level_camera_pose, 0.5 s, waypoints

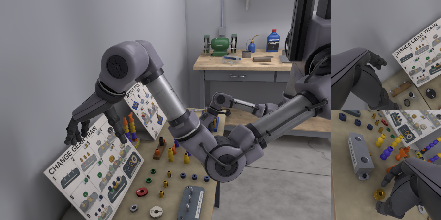R 148 735 1087, 0 100 0, -88 0 -47, 20, tips 15 22 124, 23 70 125, 5 44 74, -11 40 66, -27 38 60. L -186 323 515, 0 100 0, 96 0 -28, 96, tips 15 12 123, 26 -105 124, 5 -106 125, -16 -106 122, -40 -102 103. Base. Camera 759, -4 45 89, 100 8 0
R537684522500600500412500453020t500500500i500500500m500500500r500500500l500500500 L454581379500600500596500472096t500500500i500500500m500500500r500500500l500500500 B500500500

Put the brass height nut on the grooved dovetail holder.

R537686522500600500412500453014t500506500i500496500m500499500
